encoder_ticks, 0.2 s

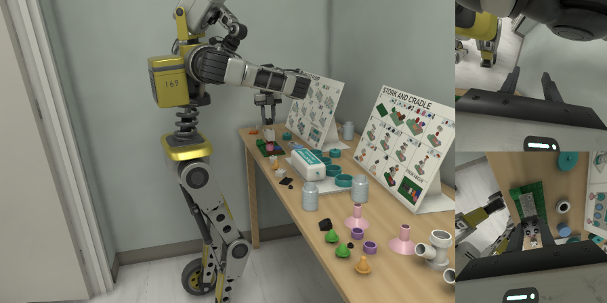R joints 71 2 -86 92 -109 94 10, 354 78 137, 0 0 -100, 98 -19 -1, 30. L joints 159 27 -136 138 -25 87 -116, 157 204 352, -49 38 -78, 9 92 39, 46. Torso joints 455. Base. Camera -239 -1232 552, 27 89 -36, 94 -32 -9
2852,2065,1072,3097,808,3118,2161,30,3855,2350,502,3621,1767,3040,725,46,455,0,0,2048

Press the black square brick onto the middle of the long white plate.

2838,2052,1058,3073,791,3097,2156,20,3855,2351,502,3621,1767,3040,725,46,455,0,0,2048
